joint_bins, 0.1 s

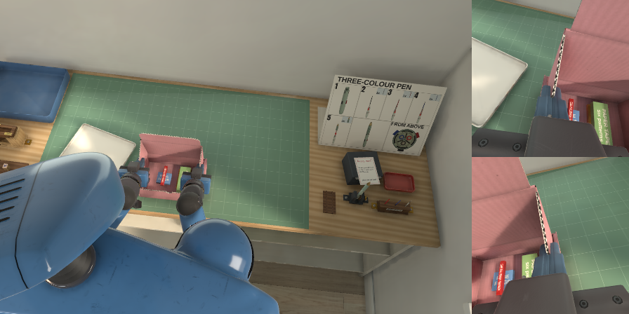R joints -21 -13 117 -23 -53 28, 516 -121 147, 82 -2 -57, -3 -100 0, 2. L joints -28 -11 115 -29 -56 35, 515 86 147, 82 2 -57, 3 -100 0, 2. Torso joints 732. Base. Camera -94 -227 1381, 48 -1 -88, 9 -99 6

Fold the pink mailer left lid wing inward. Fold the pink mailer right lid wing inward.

123 123 120 102 146 157 0 122 123 120 102 142 156 0 128 128 128 128
